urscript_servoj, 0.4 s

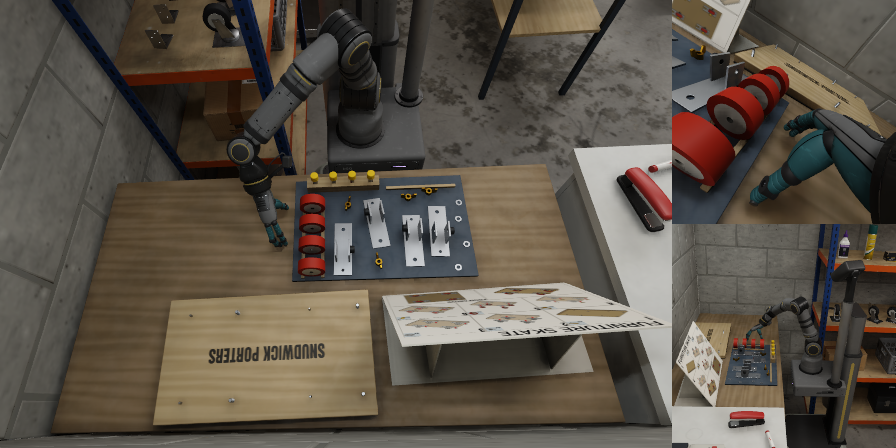R joints 7 18 -45 111 63 58 -78, 417 -204 28, -1 30 -95, 100 -3 -2, 81, tips 13 -11 103, 18 89 104, 3 89 105. Torso joints 410. Base. Camera 842 -33 890, -44 -4 -90, 1 100 -5
servoj([0.1179, 0.3213, -0.7834, 1.9457, 1.0940, 1.0116, -1.3548])
rq_move(0)
set_thumb([0.013, -0.011, 0.103])
set_index([0.018, 0.089, 0.104])
set_middle([0.003, 0.089, 0.105])
set_torso([0.410])
set_base([0.000, 0.000, 0.0000])

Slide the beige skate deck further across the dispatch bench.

servoj([0.0302, 0.2282, -0.7464, 2.1003, 1.1072, 0.8616, -1.3598])
set_base([0.000, 0.000, 0.0001])
